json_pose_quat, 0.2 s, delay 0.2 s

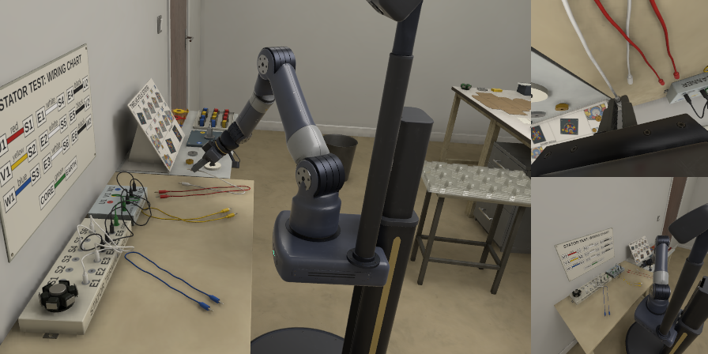R 454 -398 64, 70 -10 -71, 14 99 0, 10. Base. Camera 274 1225 794, -4 -91 -42, -100 2 7
{"arm": {"position": [0.454, -0.398, 0.064], "rotation": [0.381, 0.062, 0.922, -0.028], "gripper": 0.010}, "base": [0.000, 0.000, 0.000]}

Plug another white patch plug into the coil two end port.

{"arm": {"position": [0.375, -0.389, 0.152], "rotation": [0.321, -0.017, 0.945, -0.056], "gripper": 0.000}}
